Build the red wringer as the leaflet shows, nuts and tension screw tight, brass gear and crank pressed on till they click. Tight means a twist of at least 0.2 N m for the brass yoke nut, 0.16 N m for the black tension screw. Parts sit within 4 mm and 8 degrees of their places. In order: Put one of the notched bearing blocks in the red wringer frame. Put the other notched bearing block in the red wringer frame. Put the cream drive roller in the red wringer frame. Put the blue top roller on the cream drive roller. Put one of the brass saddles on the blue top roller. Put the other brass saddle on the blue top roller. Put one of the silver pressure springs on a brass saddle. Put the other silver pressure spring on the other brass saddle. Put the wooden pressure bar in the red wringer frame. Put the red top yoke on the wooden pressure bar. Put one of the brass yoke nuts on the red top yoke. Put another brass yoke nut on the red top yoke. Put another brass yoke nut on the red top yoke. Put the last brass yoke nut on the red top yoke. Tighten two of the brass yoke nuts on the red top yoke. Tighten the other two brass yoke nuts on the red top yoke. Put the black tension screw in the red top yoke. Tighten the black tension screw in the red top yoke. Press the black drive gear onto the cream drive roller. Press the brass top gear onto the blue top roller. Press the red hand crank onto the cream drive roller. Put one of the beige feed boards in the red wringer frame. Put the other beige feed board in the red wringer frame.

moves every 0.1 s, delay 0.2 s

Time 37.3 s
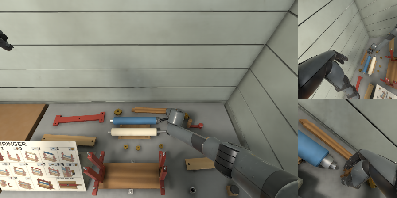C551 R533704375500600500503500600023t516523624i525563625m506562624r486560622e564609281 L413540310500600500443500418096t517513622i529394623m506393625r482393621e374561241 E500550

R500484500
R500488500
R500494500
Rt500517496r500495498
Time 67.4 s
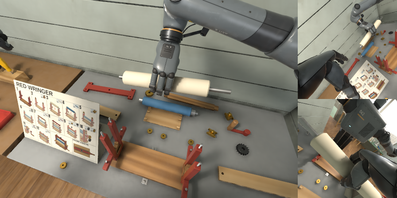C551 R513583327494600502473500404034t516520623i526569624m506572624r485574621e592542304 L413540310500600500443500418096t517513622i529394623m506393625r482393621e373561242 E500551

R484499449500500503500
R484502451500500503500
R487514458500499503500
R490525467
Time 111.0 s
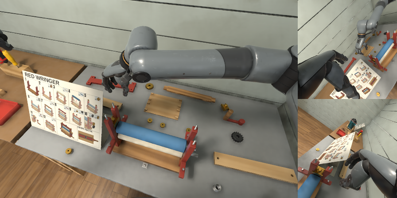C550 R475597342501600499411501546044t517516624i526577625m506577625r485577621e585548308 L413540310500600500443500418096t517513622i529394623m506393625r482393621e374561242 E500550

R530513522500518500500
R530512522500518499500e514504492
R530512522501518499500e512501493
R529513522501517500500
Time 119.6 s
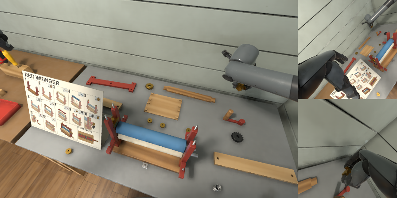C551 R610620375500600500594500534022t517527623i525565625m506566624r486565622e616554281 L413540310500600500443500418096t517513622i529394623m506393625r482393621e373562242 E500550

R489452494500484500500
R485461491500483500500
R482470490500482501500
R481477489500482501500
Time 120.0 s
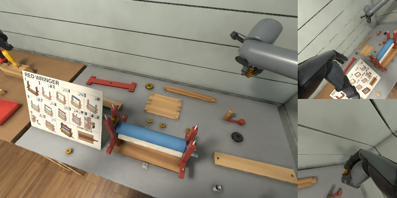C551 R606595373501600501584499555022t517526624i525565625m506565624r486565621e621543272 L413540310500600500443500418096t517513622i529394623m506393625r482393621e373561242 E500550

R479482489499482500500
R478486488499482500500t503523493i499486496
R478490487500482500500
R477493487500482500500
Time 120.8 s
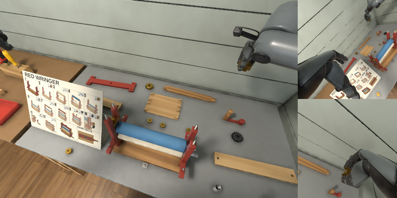C551 R588584363500600501545499589023t517526624i525565625m506565624r486564621e624535261 L413540310500600500443500418096t517513622i529394623m506393625r482393621e373561242 E500550

R475500486500482501500t502521494
R475499486500482501500
R476499486500482500500
R476500486500482500500
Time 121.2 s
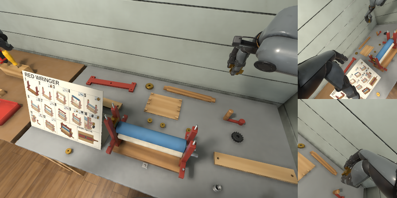C551 R576583355499600501515499599023t517526624i525565625m506565624r486564621e625531255 L413540310500600500443500418096t517513622i529394623m506393625r482393621e373561242 E500550

R476499486499482500500
R475499487499482500500
R475499487500482501500
R475499486500482501500
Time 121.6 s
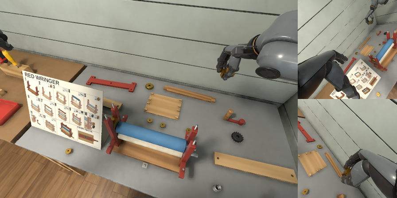C551 R565583349500600501487499599023t517526624i525565625m506565624r486564621e625530253 L413540310500600500443500418096t517513622i529394623m506393625r482393621e373561242 E500550

R475499486500482500500
R475499486500482500500
R475500486500482500500e499497503
R475500486500482500500
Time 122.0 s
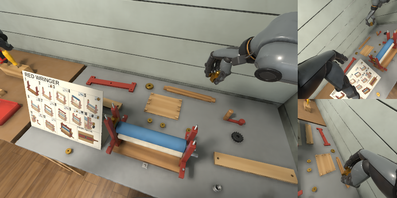C551 R554583343499600501460499592023t517526624i525565625m506565624r486564621e625530253 L413540310500600500443500418096t517513622i529394623m506393625r482393621e373561242 E500550

R475499486500482501500
R476499486500482501500
R476499486500482500500
R475500486500482500500
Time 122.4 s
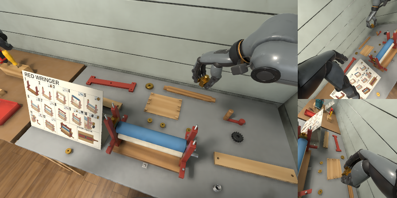C551 R543583337498600501436498577023t517526624i525565625m506565624r486564621e624529256 L413540310500600500443500418096t517513622i529394623m506393625r482393621e374561242 E500550

R475499486500482500500
R475499486500482500500
R475499487500482500500
R475500487499482500500
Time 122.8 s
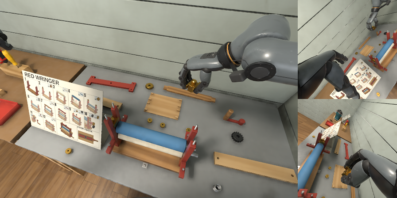C551 R534583331499600501419499559023t517526624i525565625m506565624r486564621e624531260 L413540310500600500443500418096t517513622i529394623m506393625r482393621e373561242 E500550

R475500486499482500500
R476499486500483501500
R477499487500483501500
R480499489500485500500
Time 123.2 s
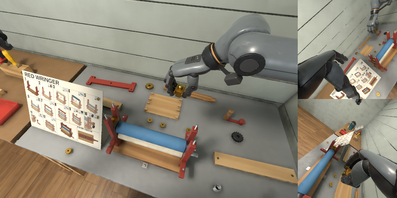C551 R521583324499600500405499531023t517526624i525565625m506565624r486564621e621536271 L413540310500600500443500418096t517513622i529394623m506393625r482393621e373561242 E500550

R483499491500488500500
R487500493500491500500
R491499495500494500500t501520494i499488496
R496499497
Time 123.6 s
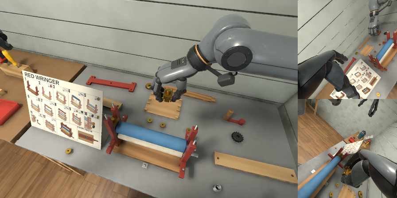C551 R513583320499600499401499511023t517526624i525565625m506565624r486564621e617539279 L413540310500600500443500418096t517513622i529394623m506393625r482393621e374561242 E500550

hold
Rt501522493m500494497
hold
Rt502523493i499487496 B500500499
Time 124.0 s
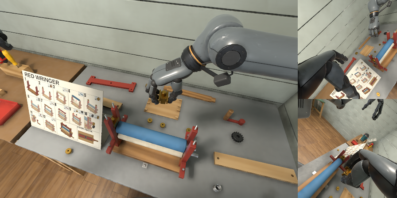C551 R511583319499600499400499507023t517526624i525565625m506565624r486564621e616539280 L413540310500600500443500418096t517513622i529394623m506393625r482393621e374561242 E500550

B500500490
Rt502524492i499486496 B500500474
L501500500 B500500456
R503499500 L503500501 B500500443
B500500436
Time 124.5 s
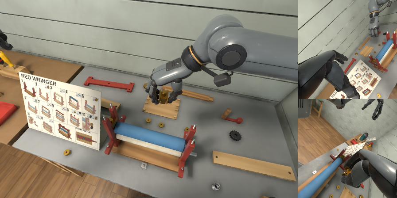C551 R512583319499600499400499507022t517526624i525565625m506565624r486564621e618539278 L413540310501600500443500418096t517513622i529394623m506393625r482393621e375561245 E500550

L502499500 B500500436
B500500442
B500500453
B500500469
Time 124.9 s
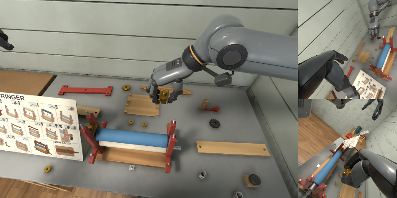C551 R512583319498600499400499507022t517526624i525565625m506565624r486564621e617539277 L413540310500600500443500418096t517513622i529394623m506393625r482393621e374561244 E500550

B500500487
R498500500501499500500 L498500499 B492500499
B477500502
B466500502
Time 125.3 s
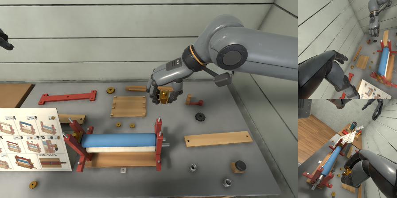C551 R512583319498600499400498507022t517526624i525565625m506565624r486564621e616539280 L413540311500600500443500418096t517513622i529394623m506393625r482393621e373561242 E500550

B465500501
B474500501
hold
hold
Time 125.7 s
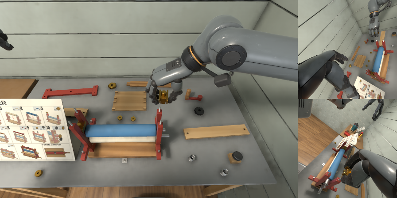C550 R511583319498600501400498506022t517526624i525565625m506565624r486564621e616539281 L413540311500600500443500418096t517513622i529394623m506393625r482393621e374561243 E500550

hold
R500500503499500500500
hold
hold
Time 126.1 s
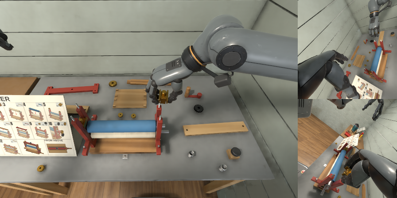C551 R511584319498600500400498506022t517526624i525565625m506565624r486564621e616539278 L413540310500600499443500418096t517513622i529394623m506393625r482393621e374561240 E500550

R500499498
hold
hold
hold
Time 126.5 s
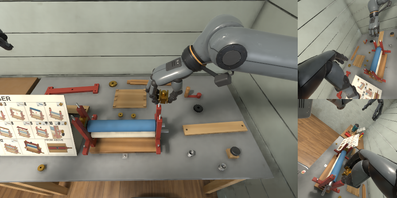C550 R511583319498600500400498506022t517526624i525565625m506565624r486564621e616539281 L413540310500600500443500418096t517513622i529394623m506393625r482393621e373561243 E500550

R500504498500499500500
R500510498500498500500
R500517500500497500500
R500522501500497500500
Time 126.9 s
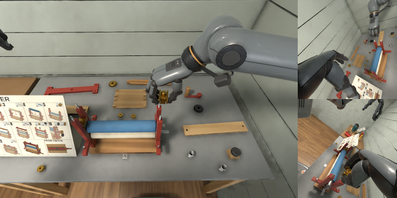C550 R511585319498600499400498505022t517526624i525565625m506565624r486564621e616540281 L413540310500600500443500418096t517513622i529394623m506393625r482393621e374561242 E500550

R500523501500496500500
R500521500500496500500
R500516500501497500500
R500512499
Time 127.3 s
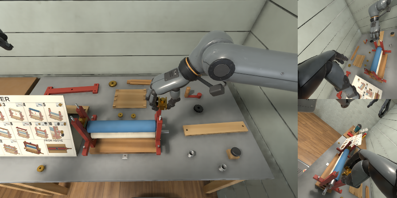C551 R511594319498600499400498500022t517526624i525565625m506565624r486564621e616545282 L413540310500600500443500418096t517513622i529394623m506393625r482393621e374561242 E500550

R500506500500499500500
hold
R500499500
hold
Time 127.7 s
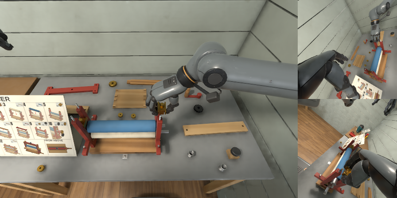C551 R511599319498600499400498497022t517526624i525565625m506565624r486564621e615547282 L413540310500600500443500418096t517513622i529394623m506393625r482393621e373561242 E500550

R500500499
R498503499500499500500
R496506499500497500500
R497506500
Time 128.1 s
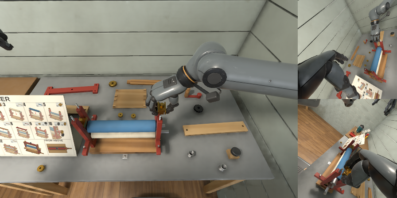C551 R511599319498600499400498497022t517526624i525565625m506565624r486564621e616547282 L413540310500600500443500418096t517513622i529394623m506393625r482393621e374561242 E500550

R498505500500499500500
R499505500
R500504500
R501504500
